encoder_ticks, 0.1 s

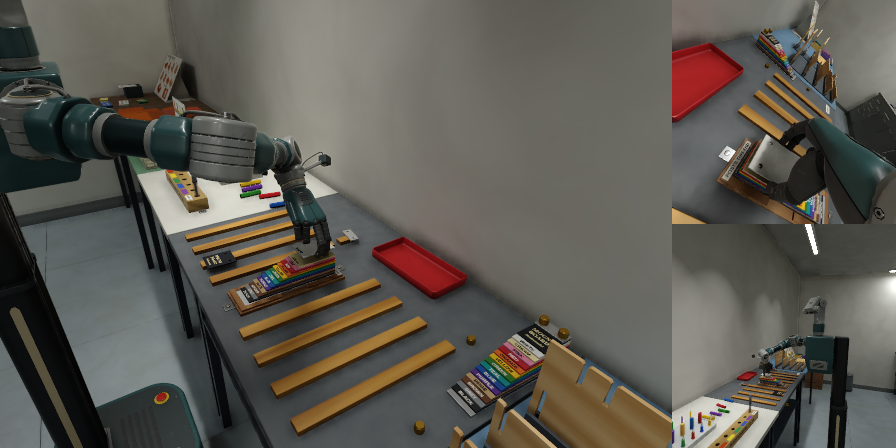R joints 88 49 -109 100 -118 101 -37, 516 -297 94, 0 -1 -100, 0 -100 1, 56, tips 15 11 125, 24 82 125, 6 81 125, -9 40 63, -21 39 57. Torso joints 763. Base. Camera 119 -1028 598, 47 75 -47, 85 -53 0
3048,2607,813,3182,708,3197,1631,56,15,11,125,24,82,125,6,81,125,-9,40,63,-21,39,57,763,0,0,2048

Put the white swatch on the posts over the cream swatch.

3034,2601,809,3173,699,3186,1637,52,15,13,125,24,81,125,6,80,126,-10,40,63,-21,39,58,763,0,0,2048
